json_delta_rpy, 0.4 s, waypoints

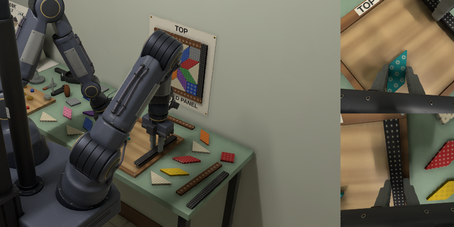R 424 -135 38, 0 0 -100, -1 -100 0, 23. L 389 25 41, 29 -29 -91, -71 -70 0, 34. Camera -583 -903 991, 69 49 -54, 61 -79 5

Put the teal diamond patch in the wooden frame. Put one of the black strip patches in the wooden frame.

{"right": {"position": {"x": 1.2, "y": -0.1, "z": -11.7}, "grip": 0.17}, "left": {"position": {"x": -0.2, "y": 0.5, "z": -13.4}, "grip": 0.26}}
